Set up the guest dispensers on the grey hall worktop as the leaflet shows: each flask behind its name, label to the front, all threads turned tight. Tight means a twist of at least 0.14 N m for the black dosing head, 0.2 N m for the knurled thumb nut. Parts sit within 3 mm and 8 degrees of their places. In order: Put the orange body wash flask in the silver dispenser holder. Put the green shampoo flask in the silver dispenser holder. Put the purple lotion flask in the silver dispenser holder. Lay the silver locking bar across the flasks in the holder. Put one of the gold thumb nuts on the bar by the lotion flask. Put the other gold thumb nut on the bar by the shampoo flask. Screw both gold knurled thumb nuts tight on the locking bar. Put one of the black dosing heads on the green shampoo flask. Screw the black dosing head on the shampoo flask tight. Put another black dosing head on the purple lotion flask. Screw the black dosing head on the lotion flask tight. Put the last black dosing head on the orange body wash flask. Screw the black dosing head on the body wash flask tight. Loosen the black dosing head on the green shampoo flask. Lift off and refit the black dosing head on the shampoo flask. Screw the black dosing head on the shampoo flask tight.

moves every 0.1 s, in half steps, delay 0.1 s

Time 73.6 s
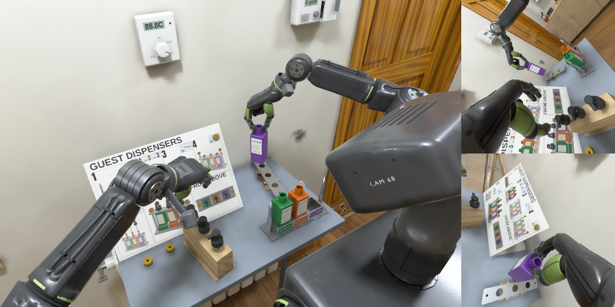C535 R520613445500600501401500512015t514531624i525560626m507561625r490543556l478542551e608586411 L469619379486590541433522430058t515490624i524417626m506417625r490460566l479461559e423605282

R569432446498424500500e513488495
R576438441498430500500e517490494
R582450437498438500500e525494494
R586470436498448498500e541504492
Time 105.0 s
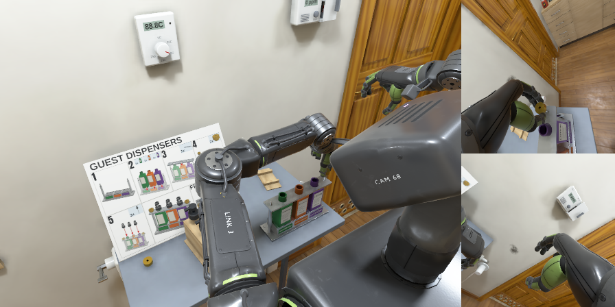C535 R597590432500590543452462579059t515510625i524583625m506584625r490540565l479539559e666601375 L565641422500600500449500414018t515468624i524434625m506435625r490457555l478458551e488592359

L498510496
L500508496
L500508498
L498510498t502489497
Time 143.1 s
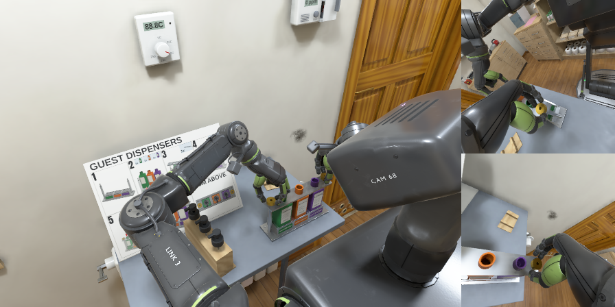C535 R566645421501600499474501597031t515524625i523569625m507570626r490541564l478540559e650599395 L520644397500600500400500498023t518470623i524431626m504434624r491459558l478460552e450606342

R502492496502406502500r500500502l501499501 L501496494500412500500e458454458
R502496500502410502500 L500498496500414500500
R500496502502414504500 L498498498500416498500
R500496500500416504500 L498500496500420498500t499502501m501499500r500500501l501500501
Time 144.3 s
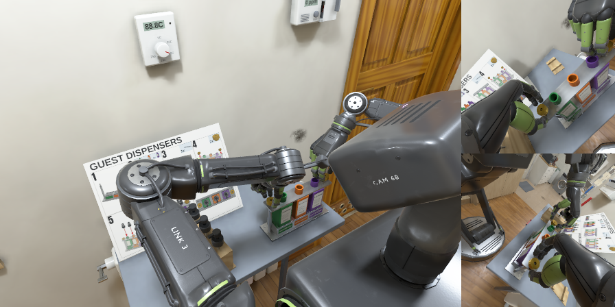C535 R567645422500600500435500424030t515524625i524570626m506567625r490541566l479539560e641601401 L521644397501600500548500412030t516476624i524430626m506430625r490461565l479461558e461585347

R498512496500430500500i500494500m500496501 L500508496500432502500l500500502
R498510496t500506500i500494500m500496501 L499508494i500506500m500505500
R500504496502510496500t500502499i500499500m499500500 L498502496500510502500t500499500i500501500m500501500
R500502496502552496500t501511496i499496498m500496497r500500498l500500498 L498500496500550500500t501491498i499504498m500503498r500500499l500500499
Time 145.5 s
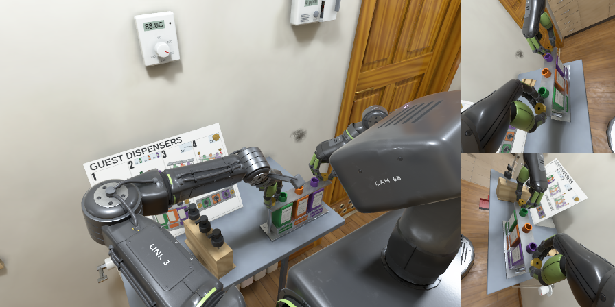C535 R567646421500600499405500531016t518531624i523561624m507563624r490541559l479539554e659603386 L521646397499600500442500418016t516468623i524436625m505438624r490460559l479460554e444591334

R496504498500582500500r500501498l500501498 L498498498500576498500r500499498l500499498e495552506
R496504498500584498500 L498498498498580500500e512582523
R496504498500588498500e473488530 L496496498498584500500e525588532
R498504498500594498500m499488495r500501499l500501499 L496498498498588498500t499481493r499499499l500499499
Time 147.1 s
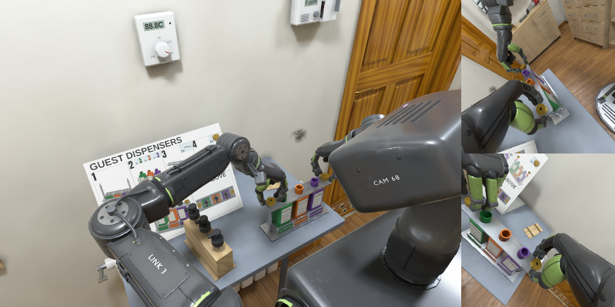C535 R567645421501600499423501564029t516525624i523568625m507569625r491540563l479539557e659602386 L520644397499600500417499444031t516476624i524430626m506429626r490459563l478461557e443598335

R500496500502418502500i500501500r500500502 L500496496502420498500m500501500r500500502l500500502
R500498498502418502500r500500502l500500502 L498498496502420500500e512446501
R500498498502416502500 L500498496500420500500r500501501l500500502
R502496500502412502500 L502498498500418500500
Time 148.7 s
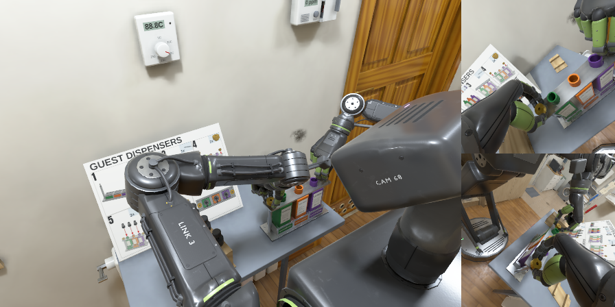C535 R568646421499600499413498450017t510531624i524562625m507563624r491540562l479539556e649602396 L521646396500600500517500401017t515469623i523436625m506437624r490460563l479461557e455584342

R496508496500608496500t510525491i498491497 L496500496500600498500t501480493i498514495m500509496r500500497e440512450
R497504494500596498500m499488495r500500497l500501498 L496500496500588498500r500500497l500500498
R497504492500590498500 L496498496500582498500r500499497l500500498
R497504492500584500500t504525491m499491496r499501497l500501498 L496498496500578498500
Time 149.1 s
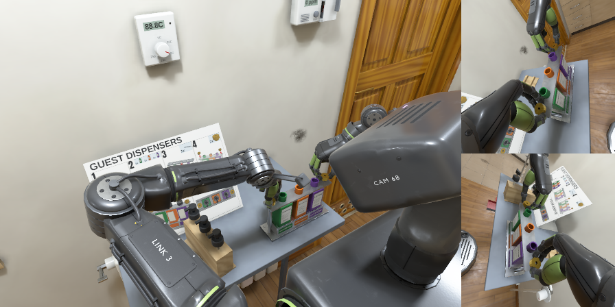C535 R567646422500600500402501522017t515531624i523563625m506561624r491540559l479540554e658603386 L521646397499600500450500414017t516468623i524436625m506438624r490460559l479461554e445588334

R495504491500578500500 L496498496500576498500r500499498l500499498
R495504493500580500500 L496498496500576500500i499512496e499560512
R495504493500584500500t505525491r500501499l500501499e486490517 L498498498500580500500e514590523
R495504493500588500500 L496498498498584500500t500481493i498514495r499499499l500499499e529588535
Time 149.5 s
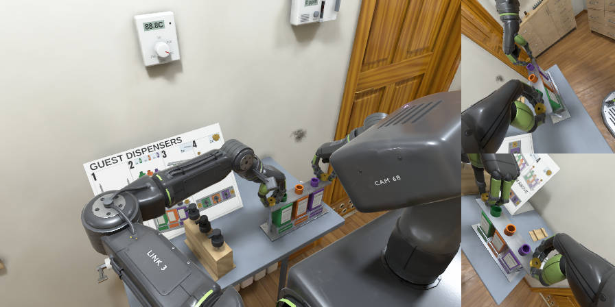C535 R567646421500600500433500574017t514531624i523563625m505561624r490541557l478541552e658602387 L520646397499600501411500455016t517468623i524435625m505438624r490459557l479460552e444601335

R492506495498596498500 L496498498498592500500
R494506495498604498500r500502499l500501499 L500498496498602500500t496483493i497517494m501506497r500499499l500499499e561518554
R494504495502594500500t503513496i500495499m500495498r500501500 L501500492498592500500t497492498i498510498m501501499
R494504495502568500500t501500500i500500501m500500501r500499500l500499500 L501500492498568502500t498501500i500501500m500497500r500501501l500501501
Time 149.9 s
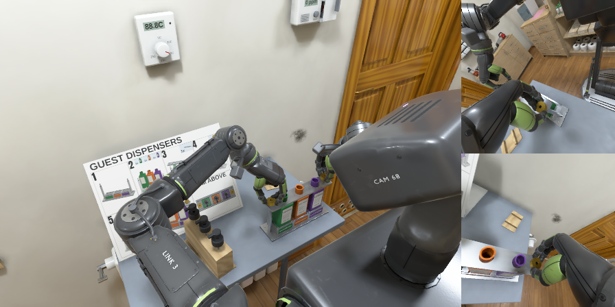C535 R567646422500600499498501600017t514530624i523562624m505561624r490543556l478542551e644599399 L520646398501600501402501520013t521466623i524432626m504443624r490458556l478458551e454608345

R494504495502540500500t500498500i500503500m500502500l500499501 L501500490498542504500t497503501i500499500m500495500r500501501l500501501
Rt501497500i500505500m500504500 L499500490498520504500t498505500i500497499m500494500
Rt501496500i500505500m500504500
Ri500501500m500503500 L499498494t500503500
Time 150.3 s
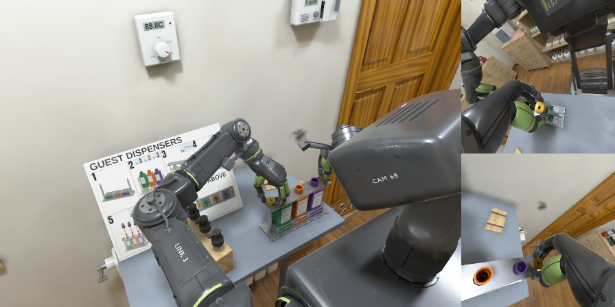C535 R566647421500600500515500599025t514526624i523567625m505566624r490541557l478541552e639599402 L520646397501600500408501538023t519470623i524430625m504435624r490459557l478459552e459609348

Li501500500
Ri500501500m500501500r500500503l501499502
Rt501499500m501502501r500499504l501498503 Li500501500m500500499
R502496496r500499507l501499505
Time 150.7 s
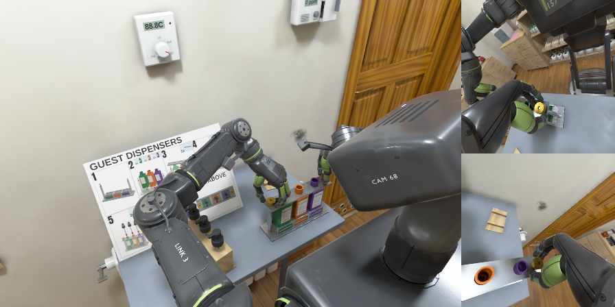C535 R566647421500600500515500599029t514524624i523568625m505568625r490541559l478540554e639599402 L520646397500600500408500538025t519472624i525430625m504434624r490459557l478459552e459608348

Ri500501500
Rm500501500r500500504l500500503
hold
Rr500500502l500500502
L498496496500498500500m500501500
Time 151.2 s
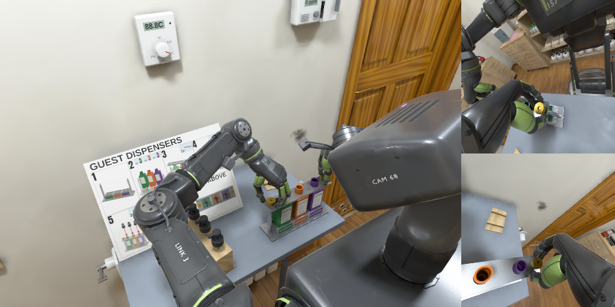C535 R567647421500600500515500599030t515524624i523569625m506569625r490540565l478539558e639599402 L520646397500600500408500538025t519472624i525430625m504434623r490459557l478459552e459608348

R500492498500486500500 L498492496500484500500e487492491
R500488496500464500500 L498488496500466500500e472490479
R501486494500436500500 L498488496502438500500e455490468
R501488494500410500500 L501492494502414500500e440486452
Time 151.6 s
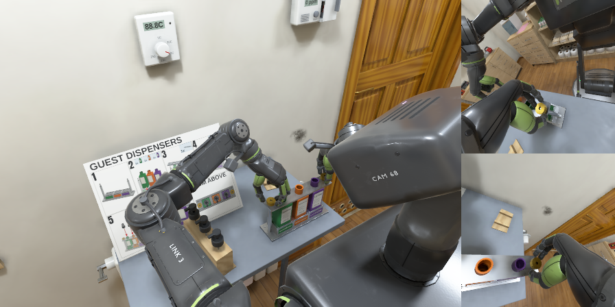C535 R567645421500600499488501599030t515524624i523569625m506569625r490540566l478540559e647599397 L520644397500600500401500512025t519472624i525430625m504434623r490459557l478459552e453606344

R501492494502402502500 L501494492500406500500e444476451
R502492498502406504500 L501494494500410500500e460450458
R502496500502412502500 L500498498502416500500
R500498500502414502500 L498500498502418498500
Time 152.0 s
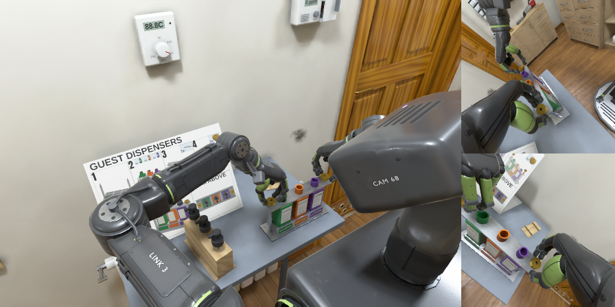C535 R567645421501600500426501568031t515524624i523569625m506569625r490540566l478540559e659603386 L520644396499600500415499447025t519472624i525430625m504435623r490459557l478459552e444597335

R500496500500416502500 L500498496500420498500
R500498500500418502500e495494506 L500498496500420500500t498502500m501498501r500500502l501501502e506472503
R500496500502416502500 L500498496500418500500t498503500m501497501l501502503
R502496500502412502500 L500498498500416500500m501498501
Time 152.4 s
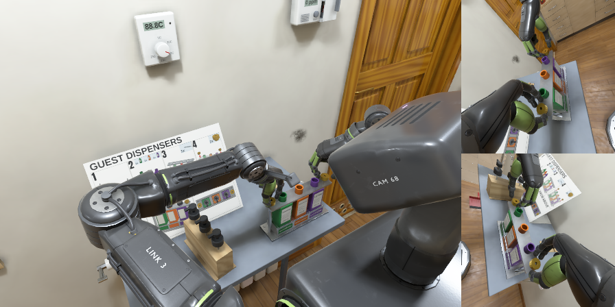C535 R568644421500600500401500511031t515524624i523569625m506569625r490540566l478540559e658602387 L520644396500600500460499408027t517473624i525430625m505433624r490459559l478461554e445590335

R500500498500402500500 L500498498502408500500r500500502l500500502
R500498498502392500500 L502496500502398500500t499501500i499501500m501499500l500500502
R500500498502386500500e422494563 L502500500500392500500m501499500r500500502
R498504500502386500500t500502500i501499500m500498500 L500504500500390502500t498500501i499502500m501501501r500500506l501500504
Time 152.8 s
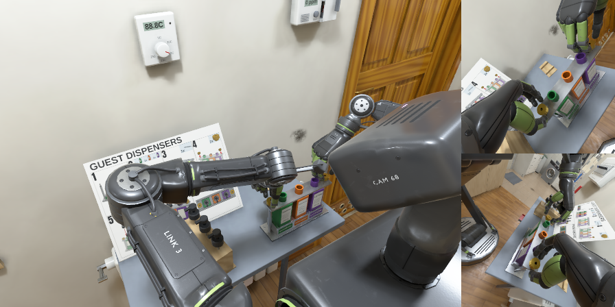C535 R568645421500600500423500437030t515524624i523569625m506569625r490540566l478540559e645602398 L521644397501600500533500406029t516475624i524431625m506431625r490459561l478461556e457586345

R498508498500406500500t500505500i501497500m500496500 L498506498500410502500t499497501i500504500m501503501
R498510496500436498500m501500501 L500508496500438502500i500504500m500504500
R500508496502478498500t500504500i500496500m500502500e481498510 L501506494500478502500t500495500i500504500m500505500
R500502496502518498500t500504500i500496500m500503500e513496493 L501502494500518502500t500499500m500501500
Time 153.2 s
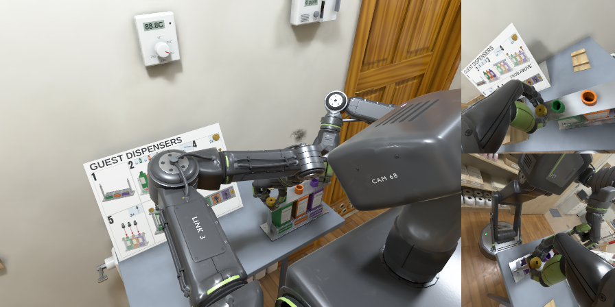C535 R568647422499600500461499408023t515529624i524566625m506567625r490540566l478540559e635602405 L521646397500600500572500430023t515473625i524435625m506436625r490459566l479461560e468587351

R501498494500560498500m500502500 L498500496498556500500t500492498i500502499m500502499r500500499l500500499e458494476
R499500494500594498500t500503499i499500500m500498500 L496500496498588500500t501485495i499505498m500506497r500500497l500500497
R496500498500612500500t501511497i499497499m499493499r500501498l501500498 L497498494500606498500t502481494i499508498m499508497
R492500503500618500500t502519493i498492497m497489497r500500497 L496498496500610498500t501481493i499510497m499509496r500500497l501500497e419520442
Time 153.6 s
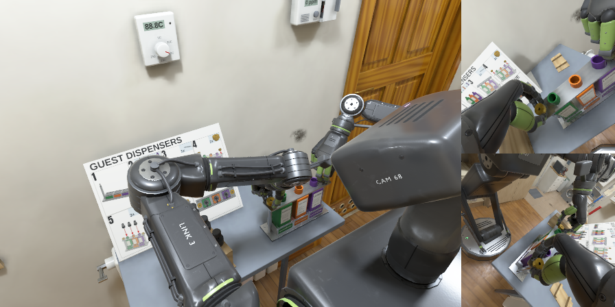C535 R569646419500600499416500446016t515534623i523563625m510566625r490540566l479540559e649602396 L521646396499600500521500402017t516468623i524435625m506436625r490459564l479461557e455588343

R487502509502612500500t502520492i499490497m496489496r500500497l501500497 L496498498498604498500t501481493i498513496m500512495r500500497l501499497e439510448
R488506517502600498500t502513494i499494498r500500497 L498498500498592498500i498514495m500513494e458504460
R495508516500592498500t499511496i500496499m497488495r500500497l500500498 L498498502498584498500t500485494m500514494r500500497l500500498
R499504510500588498500r500500497l500500498 L498498500498580498500t500484494l500500498
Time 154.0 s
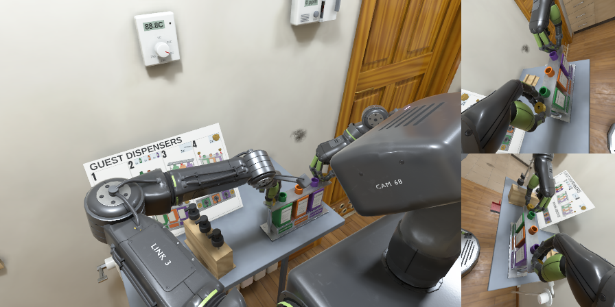C535 R567646419500600499402500518000t525548618i523556623m506564624r490540562l479540556e659603386 L520646396499600500452500412016t517466623i525435625m505436625r491459560l479460554e445590334

R503504508502584498500i499495499m500489496r500500497l500500498 L498498498500576498500m500512495r500500497l500500498
R503504506502582496500t493505499r500500497l500501498 L498498498500576498500i498511496l500499498e495558506
R506504505500586496500t492501500i499496499m500491497l500501498 L500496500498582500500t498483494i497513496r499499498e510588523
R506504505500590498500t491496502i500498500m499493498r500501498l500501498 L498496500498584500500e529588533
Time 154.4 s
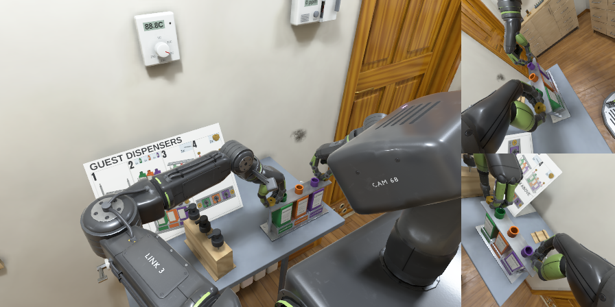C535 R566646420500600499431500572000t525549619i523557624m507564625r491540558l479540553e658602387 L520646397499600500412500453016t517466623i524435625m505437625r490459557l479460552e444603336

R508506503500594498500t491492503i500501500m499495499l500501498 L498496498500588500500
R510506501498600496500t491490504i501502500m500496499r499501499 L500498496500596500500t495484494i498517495m502508496r500499499l500499499
R510506499498596496500t491489504i501503501m500498499r499501500l500501500e420484565 L503498494498592502500t495491497i499512497m501503498e561496554
R510506497500574496500t491486504i501505501m500500499r500500503l501499503 L503498492498572502500t498499500i500503499m500499500r500501500l500500501
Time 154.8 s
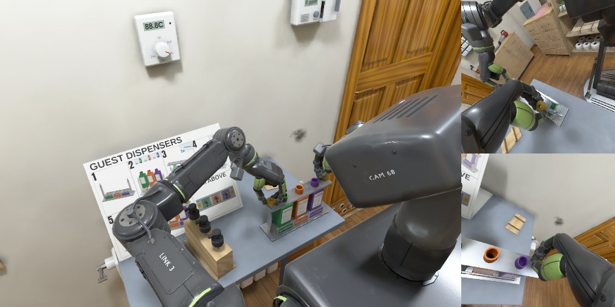C535 R565646422498600499494500600001t524545620i523559624m507564625r490541557l478542551e645599398 L520646398501600501402501517013t522464623i524431626m504442624r490458556l478459551e454609345

R511502493500540496500t491482504i500509501m500504500r500499504l500499503 L503496488498540504500t498503500i499500499m500495500r500501501l500501501
R511496491500500496500t490481504i500509501m500505501r500499507l500499504 L503492486498500504500t499505500i499499499m500493500
R509492491500462496500t490484502m500505500l500499503 L503488486498464504500i500498500m500493501
R503488494500426500500t493491500i500503500m500503500r500500504 L503486486500430502500t500503500e451488463
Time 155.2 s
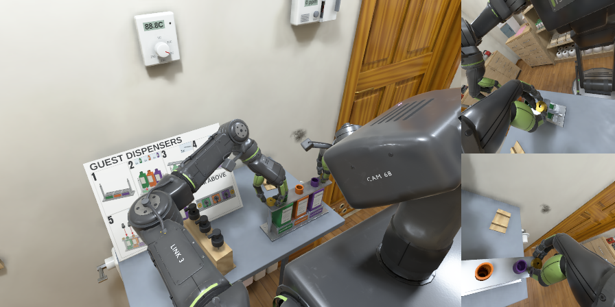C535 R567646421500600499498501600028t516525624i524568626m507569625r490540564l478540556e645599399 L520646398500600500402500522021t519469623i524428626m504438625r490459557l478459552e455609346

R501488494502404500500t498498500m500501500r500500502l500500502 L503486490500408502500i500499500m499495499e442476452
R500490496502402502500t501501500l500500502 L501494494500406500500i500502500
R500496500502408502500 L500498498500412498500t499502501m500498500r500500501l501500501e462450460
R500498502502412502500 L498500500500416498500t498504501i500502500m501498501r500500503
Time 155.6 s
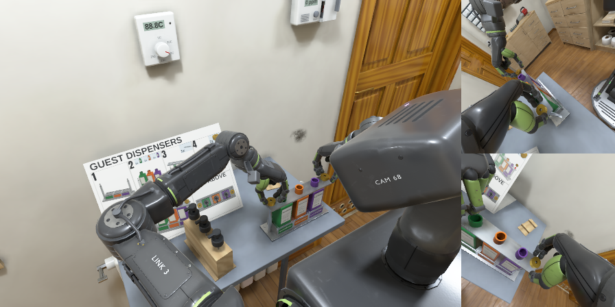C535 R567645420501600500433501575032t515523624i524570625m507570625r490540566l478540558e658602387 L520644396500600500410500456025t519471623i524429626m504433624r490459558l478460552e444601336

R500498502502416502500l501500501 L498498498500420500500t497504501m502498501r500501503l501501505
R500496500502418502500 L501498494500422500500e505448494
R500496498502416502500 L503498494500420500500t498502500r500499504e514446503
R500496498500416502500l500499501 L502498496500418500500i500501500m501499500r500499504l500500502
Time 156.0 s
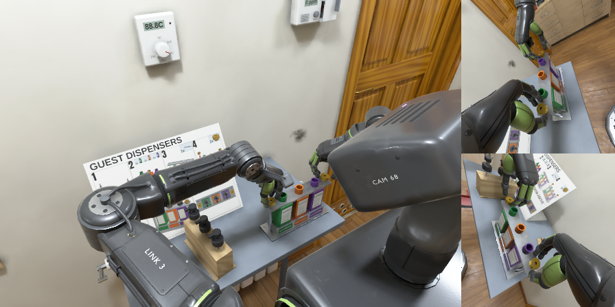C535 R568645421500600500402500520031t515524624i524570625m507570625r490540566l479540559e659603386 L520644396499600500451499413029t516475624i524430626m505431625r490460562l479461557e444590334

R502498500500414500500 L500496498500416500500t499501500l500500502
R500500500502402500500e449492549 L500498498500406500500t499501500r500500502e554470541
R498498498502390500500 L500498500502396500500l500500501
R498500498502384500500 L500502500502390502500r500501501l500500501e587478558
